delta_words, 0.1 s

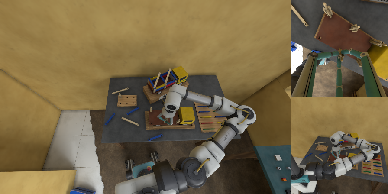R 141 874 303, 0 100 0, 100 0 3, 9, tips 0 -8 198, 11 5 199, -11 5 199. Base. Camera 1810, 0 87 50, 100 0 0

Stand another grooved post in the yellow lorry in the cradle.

R right 1 down 3 tipaway 0 close 9t500501500i482497494m517498494 B500500500
